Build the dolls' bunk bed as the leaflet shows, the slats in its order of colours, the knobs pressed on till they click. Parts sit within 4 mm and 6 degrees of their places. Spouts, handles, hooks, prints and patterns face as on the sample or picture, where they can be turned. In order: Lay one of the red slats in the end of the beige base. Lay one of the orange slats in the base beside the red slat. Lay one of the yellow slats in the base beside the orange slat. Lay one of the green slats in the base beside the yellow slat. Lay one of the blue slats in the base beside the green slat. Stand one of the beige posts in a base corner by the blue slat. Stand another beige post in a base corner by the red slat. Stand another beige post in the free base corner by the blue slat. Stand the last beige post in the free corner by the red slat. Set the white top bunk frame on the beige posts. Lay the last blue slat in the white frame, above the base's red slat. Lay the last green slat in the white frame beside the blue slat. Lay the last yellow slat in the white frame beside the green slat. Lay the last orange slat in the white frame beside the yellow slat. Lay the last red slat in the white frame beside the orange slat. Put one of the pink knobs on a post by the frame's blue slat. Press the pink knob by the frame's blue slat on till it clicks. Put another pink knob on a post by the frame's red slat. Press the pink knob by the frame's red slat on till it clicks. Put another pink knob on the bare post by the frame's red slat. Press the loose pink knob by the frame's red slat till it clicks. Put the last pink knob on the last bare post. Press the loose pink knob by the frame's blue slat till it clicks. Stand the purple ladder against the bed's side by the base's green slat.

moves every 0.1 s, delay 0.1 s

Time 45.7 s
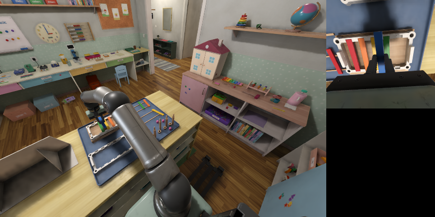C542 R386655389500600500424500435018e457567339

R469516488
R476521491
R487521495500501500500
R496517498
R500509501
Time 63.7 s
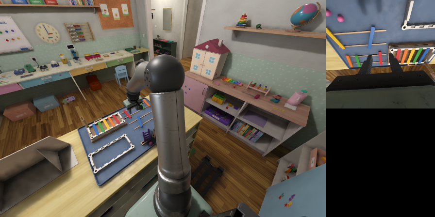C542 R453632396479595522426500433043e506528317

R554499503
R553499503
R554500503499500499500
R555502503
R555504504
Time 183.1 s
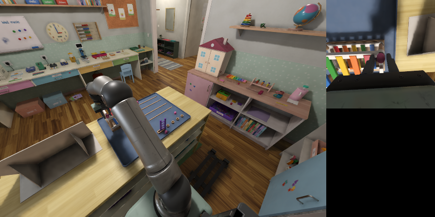C542 R404640390500600500426500433031e465551330

R500495500
R500495500
R500495500
R500495500
R500495500
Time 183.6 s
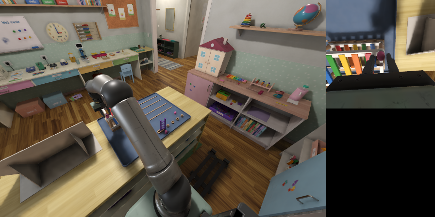C542 R404637390500600500426500433031e465550329

R500494500
R500494500
R500495500
hold
hold
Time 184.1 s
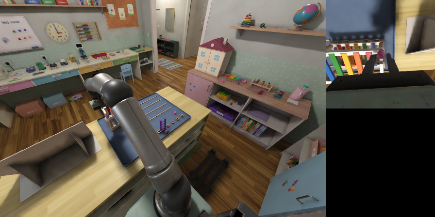C542 R404634390500600500426500433031e466550329

R500500500500500500469
hold
hold
hold
hold
R500502500
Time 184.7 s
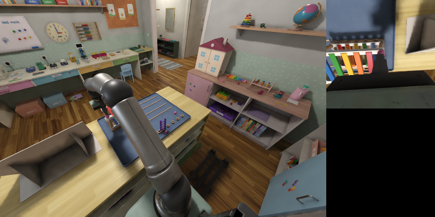C542 R404634390500600500426500433000e466550329

R500504500
R500506500
R500506500
R500508500
R500510500
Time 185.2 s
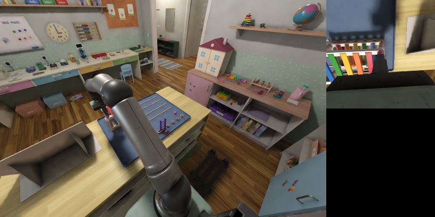C542 R404635390500600501426500433000e465550329

R500513500
R500515500
R500517500
R500520500
R501522499
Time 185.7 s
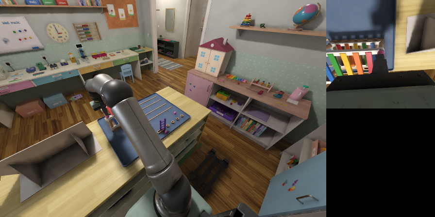C542 R403635391499600501426500433000e465550330

R501524499
R499502501500500500500
R499501501499500499500
R500502500
R501502499
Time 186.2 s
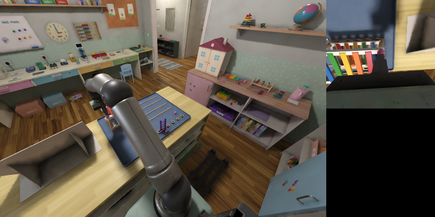C542 R403635391499600501426500433000e465550329

hold
hold
R503495499499500499540
R507490501
R519488507501500501500
